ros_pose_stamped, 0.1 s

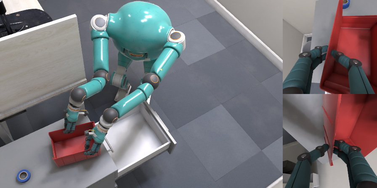R 753 -216 396, 41 -22 -88, 78 58 22, 3, tips 0 -10 144, 12 9 146, -12 9 146. L 837 -74 396, 56 -35 -75, -73 -65 -24, 3, tips 0 10 145, 12 -10 147, -12 -9 146. Camera 1303 202 1711, -55 -6 -83, -23 97 8
right_pose: {position: {x: 0.7534, y: -0.2158, z: 0.3958}, orientation: {x: 0.457, y: 0.856, z: 0.002, w: 0.240}}
right_gripper: {position: 0.0026}
right_thumb: {thumb_x: 0.0000, thumb_y: -0.0104, thumb_z: 0.1444}
right_index: {index_x: 0.0115, index_y: 0.0092, index_z: 0.1463}
right_middle: {middle_x: -0.0115, middle_y: 0.0093, middle_z: 0.1463}
left_pose: {position: {x: 0.8373, y: -0.0737, z: 0.3959}, orientation: {x: 0.837, y: -0.419, z: 0.351, w: 0.035}}
left_gripper: {position: 0.0026}
left_thumb: {thumb_x: 0.0000, thumb_y: 0.0105, thumb_z: 0.1451}
left_index: {index_x: 0.0115, index_y: -0.0095, index_z: 0.1467}
left_middle: {middle_x: -0.0115, middle_y: -0.0089, middle_z: 0.1463}

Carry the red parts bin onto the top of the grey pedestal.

right_pose: {position: {x: 0.7534, y: -0.2150, z: 0.3992}, orientation: {x: 0.457, y: 0.857, z: 0.002, w: 0.240}}
right_gripper: {position: 0.0219}
right_thumb: {thumb_x: 0.0000, thumb_y: -0.0240, thumb_z: 0.1450}
right_index: {index_x: 0.0115, index_y: 0.0232, index_z: 0.1457}
right_middle: {middle_x: -0.0115, middle_y: 0.0233, middle_z: 0.1458}
left_pose: {position: {x: 0.8372, y: -0.0739, z: 0.3995}, orientation: {x: 0.836, y: -0.420, z: 0.351, w: 0.034}}
left_gripper: {position: 0.0206}
left_thumb: {thumb_x: 0.0000, thumb_y: 0.0240, thumb_z: 0.1450}
left_index: {index_x: 0.0115, index_y: -0.0216, index_z: 0.1467}
left_middle: {middle_x: -0.0115, middle_y: -0.0209, middle_z: 0.1463}
